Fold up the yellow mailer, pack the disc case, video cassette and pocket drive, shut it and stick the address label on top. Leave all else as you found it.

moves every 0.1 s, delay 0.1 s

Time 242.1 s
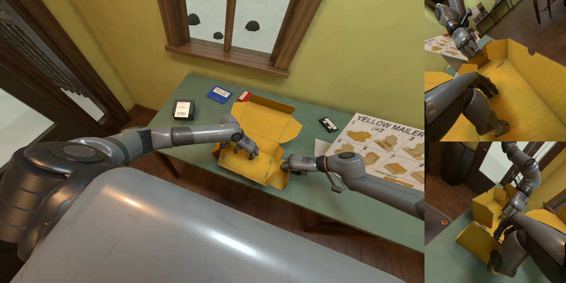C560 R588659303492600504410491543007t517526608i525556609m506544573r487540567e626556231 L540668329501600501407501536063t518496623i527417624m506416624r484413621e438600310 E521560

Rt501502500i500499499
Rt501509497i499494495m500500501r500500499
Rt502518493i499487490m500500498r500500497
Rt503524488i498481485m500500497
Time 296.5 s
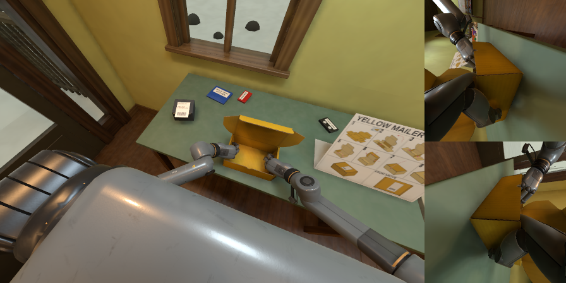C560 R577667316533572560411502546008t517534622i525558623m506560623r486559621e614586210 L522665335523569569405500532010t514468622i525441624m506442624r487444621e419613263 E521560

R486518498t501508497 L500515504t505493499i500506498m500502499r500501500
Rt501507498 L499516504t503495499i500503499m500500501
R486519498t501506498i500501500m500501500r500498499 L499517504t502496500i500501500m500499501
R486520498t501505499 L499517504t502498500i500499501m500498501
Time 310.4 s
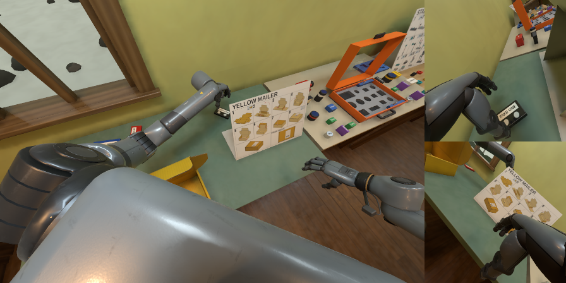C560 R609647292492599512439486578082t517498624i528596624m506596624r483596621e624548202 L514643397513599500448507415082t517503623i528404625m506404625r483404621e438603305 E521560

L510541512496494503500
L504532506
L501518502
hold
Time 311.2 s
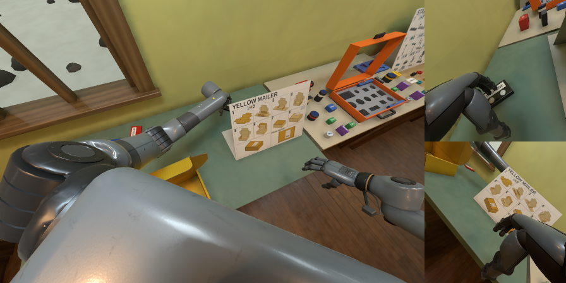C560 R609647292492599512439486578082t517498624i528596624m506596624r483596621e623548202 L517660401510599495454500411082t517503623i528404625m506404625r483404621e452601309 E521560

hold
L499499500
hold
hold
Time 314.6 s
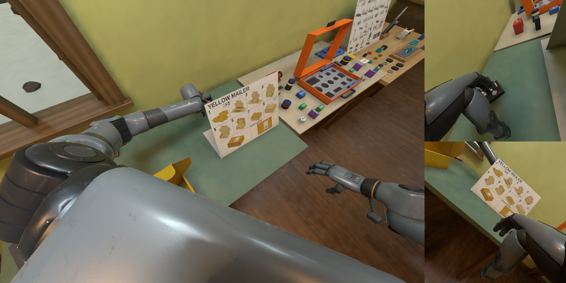C560 R611647287492599512442486580082t517498624i528596624m506596624r483596621e623545199 L488659401510599497468501405082t517503623i528404625m506404625r483404621e420589312 E521560

R498499501 L473500497500495500500 B502500480
R499500501 L475501496500496500500 B502500482
R499500502500499500500 L478500497500497500500 B501500484
R498500503 L478500497500496500500 B501500486
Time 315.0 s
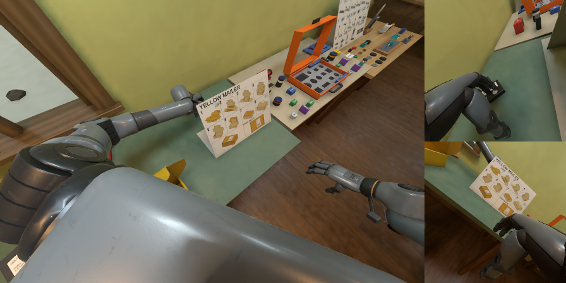C560 R611647288492599512442486580082t517498624i528596624m506596624r483596621e623545200 L477659399511599497474500403082t517503623i528404625m506404625r483404621e413588308 E521560

R497500503500499500500 L480500496500497500500 B501500488
R498500504500499500500 L483500497500497500500 B501500491
R498500505500499500500 L486500498 B500500493
R497500505500499500500 L488501498499498500500
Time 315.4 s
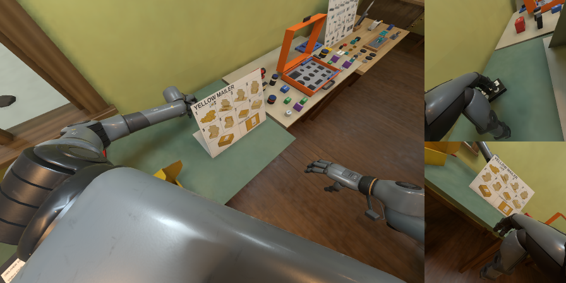C560 R610647289492599512441485579082t517498624i528596624m506596624r483596621e623546201 L468659398511599498479501402082t517503623i528404625m506404625r483404621e408587304 E521560

R497499504500499500500 L491500498 B500500498
R498499504500499500500 L493500498500499500500
R498500503500499500500 L495500499
R498500502 L496500500
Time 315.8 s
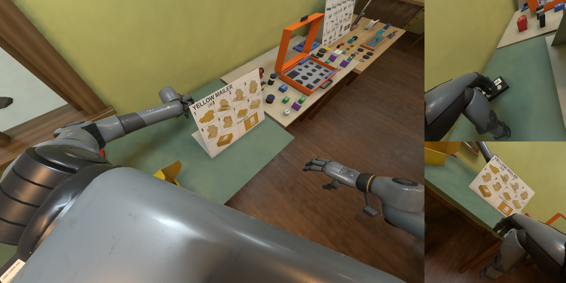C560 R609647291492599512439486578082t517498624i528596624m506596624r483596621e624547202 L464659397511599498481500402082t517503623i528404625m506404625r483404621e405586303 E521560

R499500501
R500500501 L499500499
hold
L500500500
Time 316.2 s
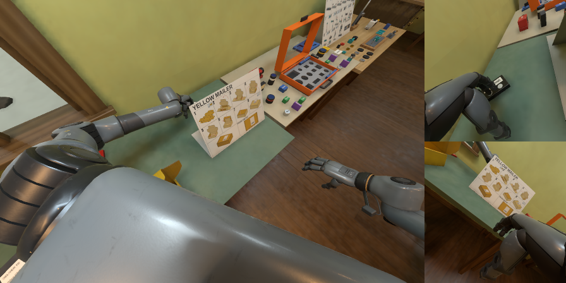C560 R609647292492599512439485578082t517498624i528596624m506596624r483596621e624548202 L463659397511599498481500402082t517503623i528404625m506404625r483404621e405586302 E521560

hold
hold
L504499515500497501500
L508499529500495502500
L510499534500494502500
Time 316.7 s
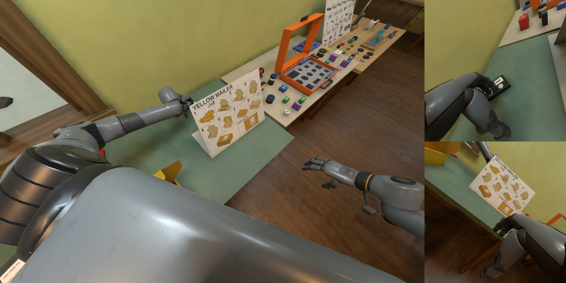C560 R609647292492599512439485578082t517498624i528596624m506596624r483596621e624548203 L463659400510599498483500401082t517503623i528404625m506404625r483404621e407586304 E521560

L509500533500494502500
L507499529501495502500
L505498522501496502500
L503499512501497501500
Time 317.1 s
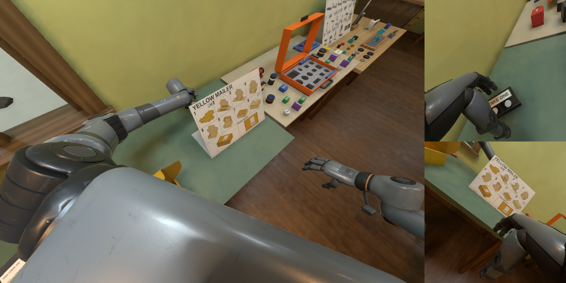C560 R609647292492599512439486578082t517498624i528596624m506596624r483596621e623548202 L467659414508600499492499400082t517503623i528404625m506404625r483404621e420588313 E521560

hold
hold
hold
L500507505500504500500
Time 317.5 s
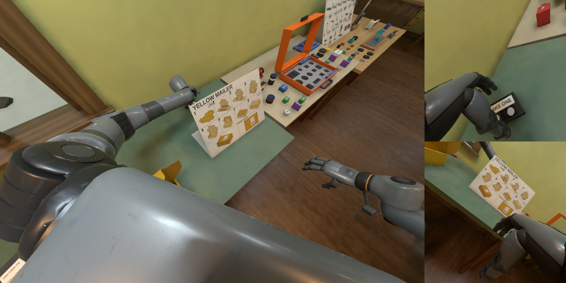C560 R609647292492599512439485578082t517498624i528596624m506596624r483596621e624548202 L468659417507600500494500400082t517503623i528404625m506404625r483404621e424588315 E521560

L501514509500508500500
L501514506
L500512502500502500500
L500507500
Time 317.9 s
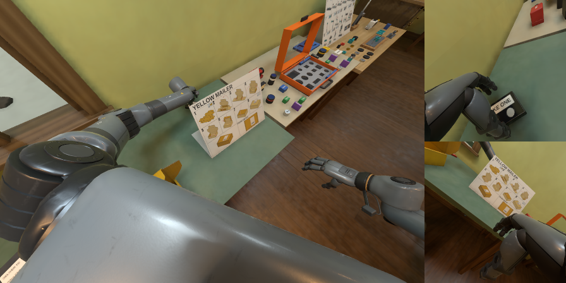C560 R609647292492599512439485578082t517498624i528596624m506596624r483596621e623548202 L468663419507600499487500401082t517503623i528404625m506404625r483404621e428588317 E521560

hold
hold
hold
hold
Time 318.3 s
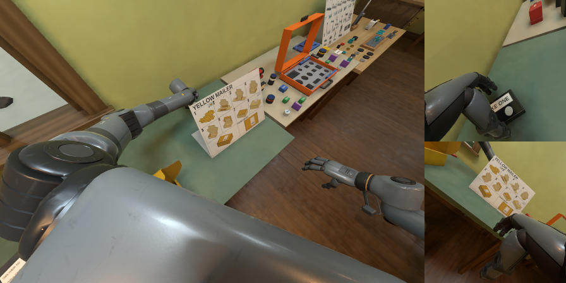C560 R609647292492599512439485578082t517498624i528596624m506596624r483596621e624548202 L468665419507600499486500401082t517503623i528404625m506404625r483404621e429588317 E521560

L500501500
L500503500
L500504500
L500504500
L500504500
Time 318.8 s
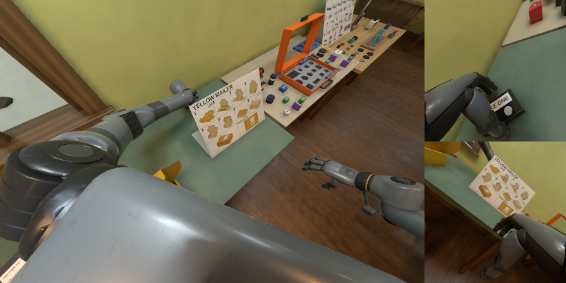C560 R609647292492599512439485578082t517498624i528596624m506596624r483596621e624548202 L468666420507600499486500401082t517503623i528404625m506404625r483404621e430589317 E521560

L500504500
L500504500
L500504500
L500504499
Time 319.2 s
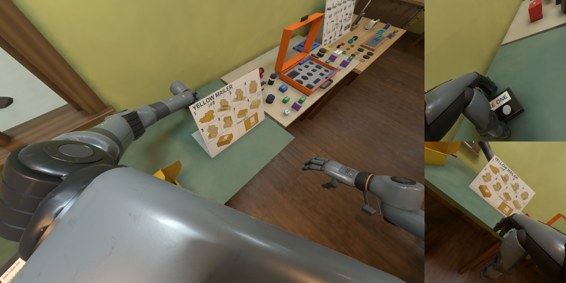C560 R609647292492599512439485578082t517498624i528596624m506596624r483596621e624548202 L468668420507600499486500401082t517503623i528404625m506404625r483404621e431589317 E521560

L500500500
Lm500499500
L500500500
hold
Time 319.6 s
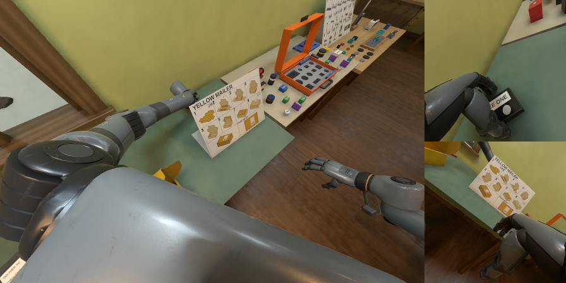C560 R609647292492599512439485578082t517498624i528596624m506596624r483596621e624548202 L468668420507600499486500401082t517503623i528404625m506404625r483404621e432589317 E521560

hold
hold
Lt500496500i500502500m500503500r500503500
Lt500493500i500504500m500505500r501506500
L500501500i500504500m500505500
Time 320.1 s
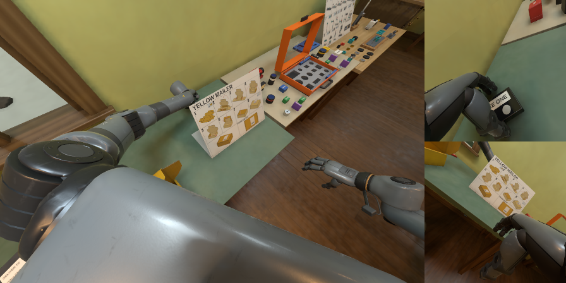C560 R609647292492599512439485578082t517498624i528596624m506596624r483596621e624548202 L468668420507600499486500401079t517501623i528405625m506405624r483406621e431589317 E521560

Lt500494500i500504500m500505500r501506500
Lt500494500i500504500m500505500r501506500
Lt500494500i500504500m500505500r501505500
Lt500494500i500504500m500505500r500505500
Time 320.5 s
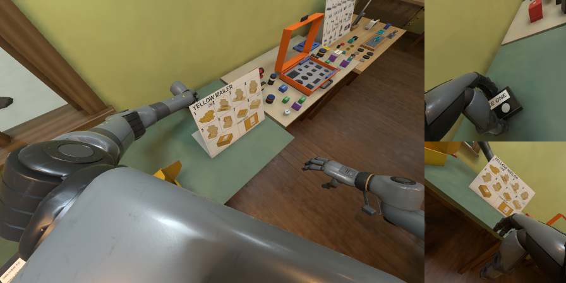C560 R609647292492599512439485578082t517498624i528596624m506596624r483596621e624548202 L468668420507600499486500401066t517493623i527410625m506410624r484414621e432589317 E521560

Lt500495500i500504500m500505500r500505500
Lt500496500i500504500m500505500r500505500
Lt500501500i500504500m500505500r500500501
Lt500501500i500505500m500505500r500499500
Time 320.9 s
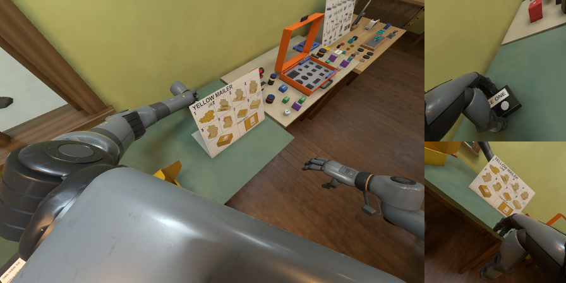C560 R609647292492599512439485578082t517498624i528596624m506596624r483596621e624548202 L468668420507600499486500401057t517489623i527415625m506415624r484418621e432589317 E521560

Li500505500m500505500
Li500499500m500505500
Li500498500
Lt500495500i500502499m500500501r500501500
Lt501485499i499509499m500502500r500502500
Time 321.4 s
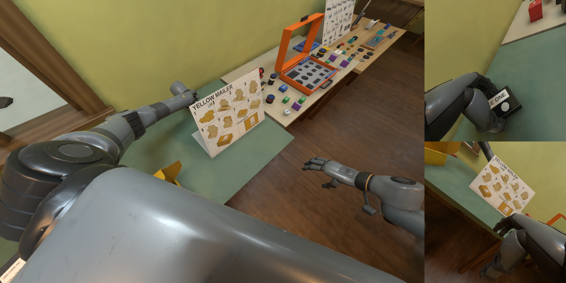C560 R609647292492599512439485578082t517498624i528596624m506596624r483596621e624548202 L468668420507600499486500401057t517491623i527417625m506419624r484417621e432589317 E521560

Lt501476497i499513499m500505499r500503500
Lt502475497i499513499m500507499r500503500
Lt502475496i499515498m500509498r500503500
Lm500509499r500503500
Lr500503500
Lr500503500
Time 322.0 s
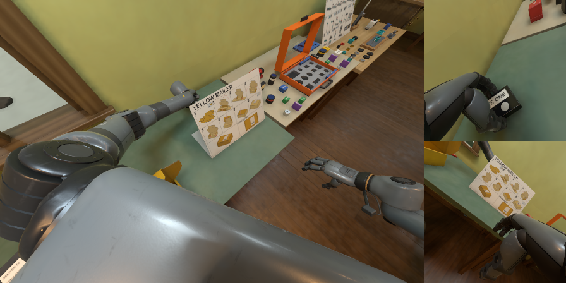C560 R609647292492599512439485578082t517498624i528596624m506596624r483596621e624548202 L468668420507600499486500401052t516488623i527419624m506419624r484419621e431589317 E521560

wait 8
L500499500
L500495500
L500490500
L499481500
L500472499
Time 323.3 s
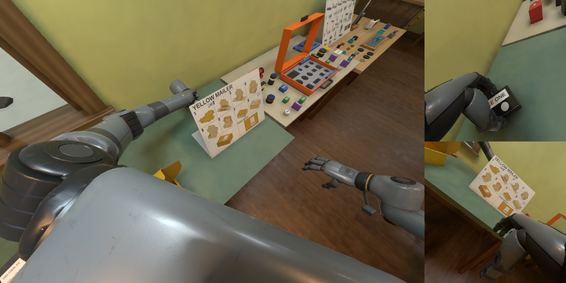C560 R609647292492599512439485578082t517498624i528596624m506596624r483596621e624548202 L468665419507600499486500401052t516488623i527419624m506419625r484419621e430589317 E521560

L503462494502502499500
L505454488503505499500
L507447484504508498500
L508443483504508498500e467478493
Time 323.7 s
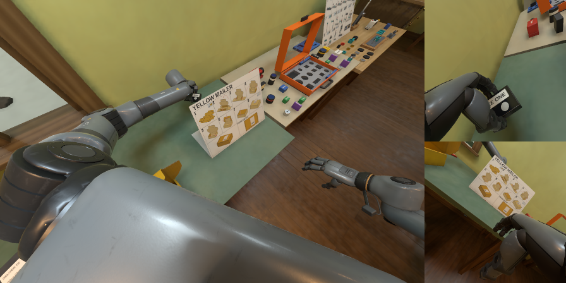C560 R609647292492599512439485578082t517498624i528596624m506596624r483596621e624548202 L469648416508600502482504402052t516488623i527419624m506419625r484419621e419585314 E521560

L508442482504508498500
L509441482504509498500
L509441482504509498500
L509441483504508497500
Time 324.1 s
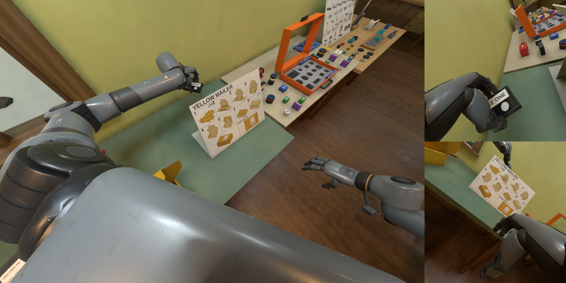C560 R609647292492599512439485578082t517498624i528596624m506596624r483596621e624548202 L474622409512599509469512406052t516488623i527419624m506419625r484419621e406575311 E521560

L509441482503508497500
L509440482504509498500
L509441483504509498500e486468496
L510443481504510497500e488470495
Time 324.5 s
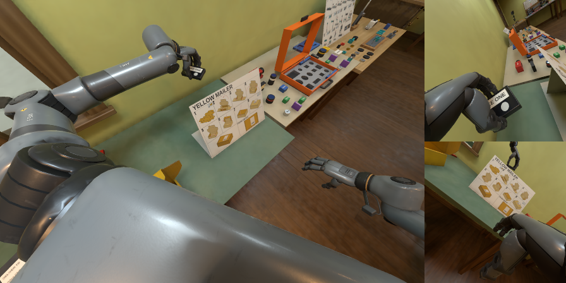C560 R609647292492599512439485578082t517498624i528596624m506596624r483596621e624548202 L478596401516598513458519411052t516488623i527419624m506419625r484419621e398564308 E521560

L515455471507514496500e485477487
L520473460511519495500t503475496e481482479
L522493454512522494500
L523510454512522494500
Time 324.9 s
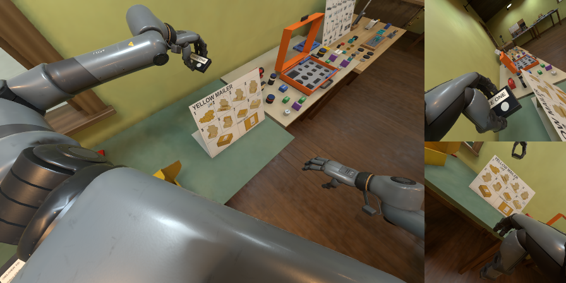C560 R609646292492599512439485578082t517498624i528596624m506596624r483596621e623547202 L486579387526594522440533427052t517488624i527419624m506419625r484419621e391553303 E521560

L521515461510519495500
L516513470508515496500
L509508484505509497500
L503503495
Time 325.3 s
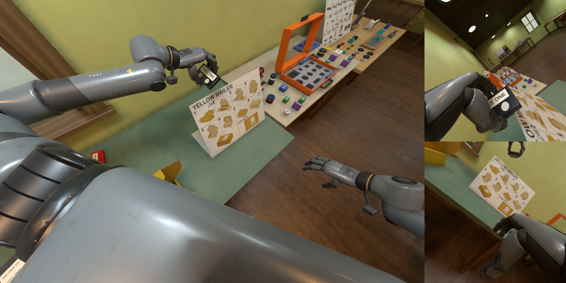C560 R609646292492599512439485578082t517498624i528596624m506596624r483596621e624547202 L494584371538589526427546450052t517488624i527419624m506419625r484419621e386553295 E521560

hold
L500500500
hold
B499500509
B498500525
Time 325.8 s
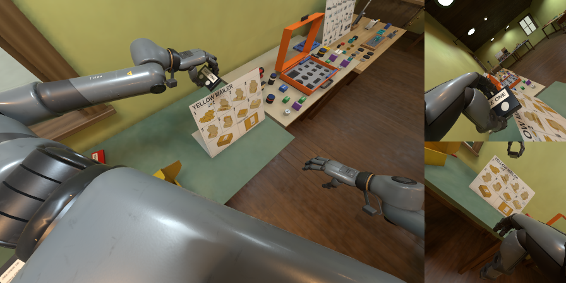C560 R609646292492599512439485578082t517498624i528596624m506596624r483596621e624547202 L495585371539588526426547451052t517488624i527419624m506419625r484419621e385554294 E521560

L498500500 B497500543
R498499501 B496500557
L497500500 B495500563
B495500562
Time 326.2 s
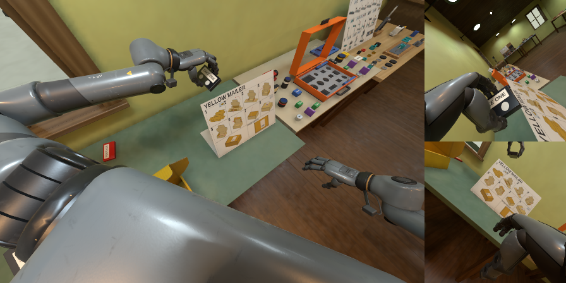C560 R608646292492599512439485578082t517498624i528596624m506596624r483596621e623547202 L494585371539588526426547451052t517488624i527419624m506419625r484419621e385553294 E521560

R500500500 B495500555
B496500543
R501500499 B498500526
B499500510
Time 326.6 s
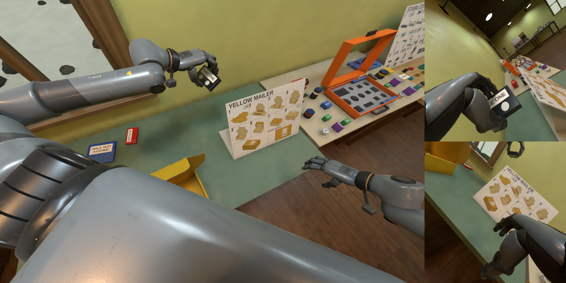C560 R609646293492599512439486578082t517498624i528596624m506596624r483596621e624548202 L494585371539588526427547451052t517488624i527419624m506419625r484419621e386553294 E521560

R501501499 L502500500 B496500507
B491500516
B485500530
L497498498 B479499542
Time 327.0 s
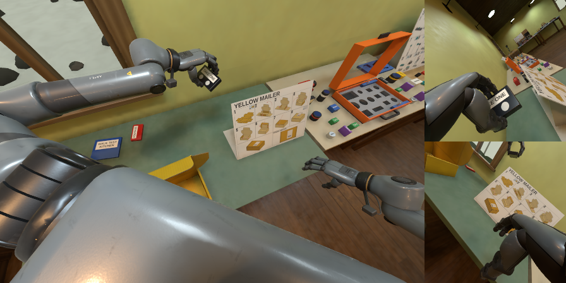C560 R608647292492599512439486578082t517498624i528596624m506596624r483596621e623547201 L494585370539588526426547451052t517488624i527419624m506419625r484419621e384553293 E521560

B474499552
R498498500 L497499499 B470498559
B466498565
R500500500 L500499498500499500500 B463498571
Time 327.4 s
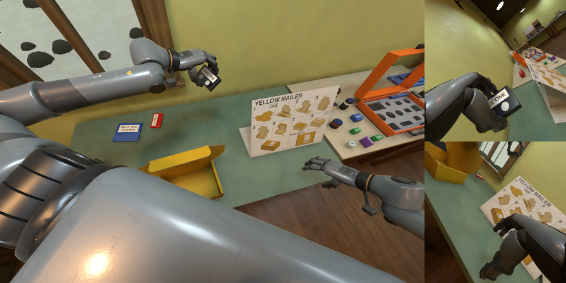C560 R609646292492599512439486578082t517498624i528596624m506596624r483596621e624547202 L494585371539588526426547451052t517488624i527419624m506419625r484419621e386553293 E521560

B461497574
B460497578
B460497577
L500500500 B461497575
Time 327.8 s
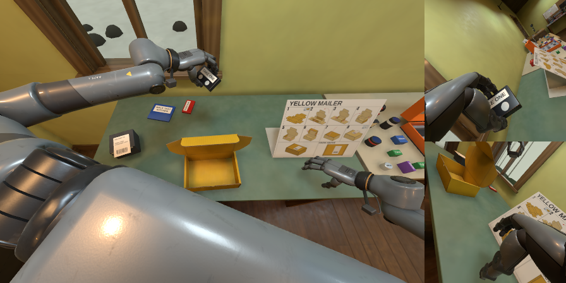C560 R608646293492599512439485578082t517498624i528596624m506596624r483596621e624548202 L494585371539588526427547450052t517488624i527419624m506419625r484419621e385553293 E521560

B462497573
B464497568
L501499500 B467498560
B471498552
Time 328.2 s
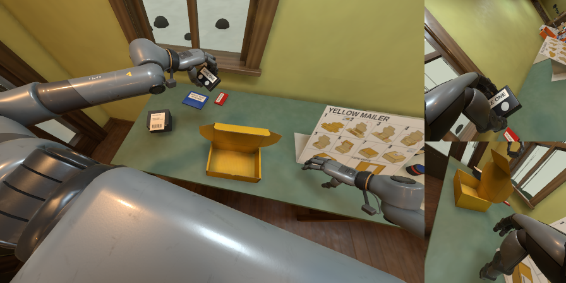C560 R608646293492599512439486578082t517498624i528596624m506596624r483596621e624548202 L494585371539588526427547451052t517488624i527419624m506419625r484419621e385553293 E521560

R502501500 L502500501 B476498545
B481499536
L502501501 B487499524
R501501500 B493499513
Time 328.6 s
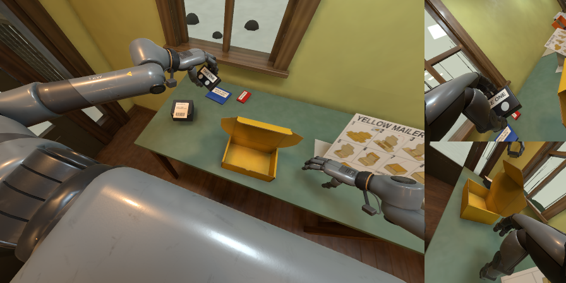C560 R609646293492599512439485578082t517498624i528596624m506596624r483596621e624548203 L494584371539588527427547451052t517488624i527419624m506419625r484419621e386554294 E521560

L503501501
R501500500 L502500501500501500500
L501500501
hold
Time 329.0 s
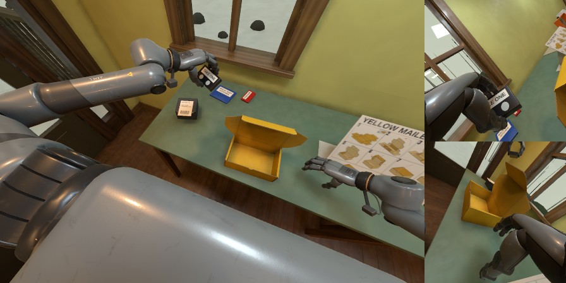C560 R609646292492599512439486578082t517498624i528596624m506596624r483596621e624547202 L494585371539588526427547451052t517488624i527419624m506419625r484419621e385554294 E521560

hold
L505515486501504504500 B500500500
L511532474502509508500
L514540468503512509500
